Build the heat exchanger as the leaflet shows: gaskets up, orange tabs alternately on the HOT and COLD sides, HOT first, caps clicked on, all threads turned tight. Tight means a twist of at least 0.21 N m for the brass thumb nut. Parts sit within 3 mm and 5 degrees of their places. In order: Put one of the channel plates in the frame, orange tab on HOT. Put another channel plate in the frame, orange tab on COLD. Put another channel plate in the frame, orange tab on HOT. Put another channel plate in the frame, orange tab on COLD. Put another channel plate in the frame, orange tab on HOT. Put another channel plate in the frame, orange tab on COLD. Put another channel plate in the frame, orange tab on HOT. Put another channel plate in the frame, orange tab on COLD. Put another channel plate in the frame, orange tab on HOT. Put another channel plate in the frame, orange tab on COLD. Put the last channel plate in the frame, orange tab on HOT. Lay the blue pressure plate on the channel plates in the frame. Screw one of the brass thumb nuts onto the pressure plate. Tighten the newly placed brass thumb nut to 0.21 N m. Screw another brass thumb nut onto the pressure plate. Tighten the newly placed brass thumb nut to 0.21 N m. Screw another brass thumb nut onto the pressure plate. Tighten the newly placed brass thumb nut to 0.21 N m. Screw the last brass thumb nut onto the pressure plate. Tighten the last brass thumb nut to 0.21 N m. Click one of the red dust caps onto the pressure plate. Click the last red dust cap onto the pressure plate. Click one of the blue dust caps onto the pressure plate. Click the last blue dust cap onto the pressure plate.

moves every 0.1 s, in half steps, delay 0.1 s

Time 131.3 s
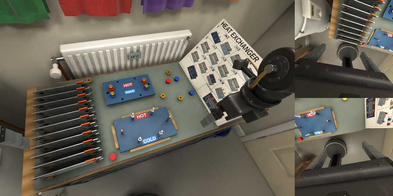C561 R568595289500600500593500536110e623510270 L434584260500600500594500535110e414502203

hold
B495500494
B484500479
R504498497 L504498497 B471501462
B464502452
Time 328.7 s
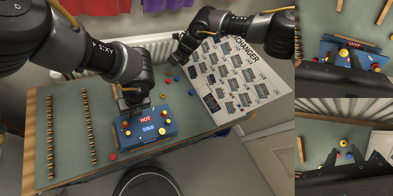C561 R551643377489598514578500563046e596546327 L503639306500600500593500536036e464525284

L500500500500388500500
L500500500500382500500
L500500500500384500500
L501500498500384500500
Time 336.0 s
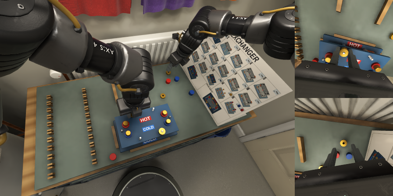C561 R551643377489598514578500563046e596546327 L503639306500600500594500534025e465525284

hold
hold
L499502497500476500500
L501502498500434500500
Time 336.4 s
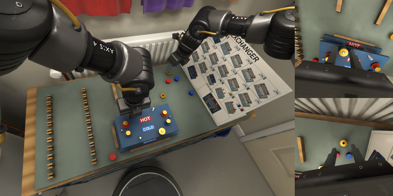C561 R551643377489598514578500563046e596546327 L503639306500600500594500534036e465524283

L500500500500400500500
L500500500500386500500
L498500499500384500500
L498500499500382500500
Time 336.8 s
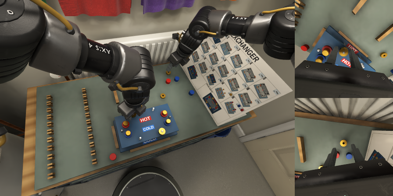C561 R551643377489598514578500563046e596546327 L503639306500600500562500579036e462528284

L500500500500382500500
L501500498500382500500
L500500500500382500500
L500500500500384500500
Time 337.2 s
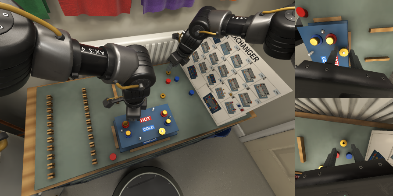C561 R551643377489598514578500563046e596546327 L503639306500600500487500599036e457535283

L500500500500382500500
L500500500500384500500
L500500500500382500500e494524499
L500500500500384500500
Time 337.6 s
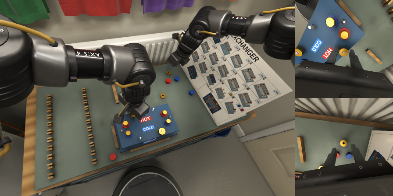C561 R551643377489598514578500563046e596546327 L503639306500600500421500561036e454541282

L500500500500382500500
L500500500500382500500e500510500
L501500498500382500500
L500498500499382502500e504492500
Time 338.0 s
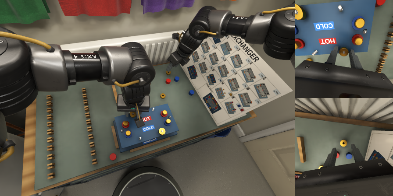C561 R551643377489598514578500563046e596546327 L503639306501600500401501488036e453545282

L501500498500382500500
L500500500500384500500e502494501
L501502498500384500500
L500500500499384502500e505494503
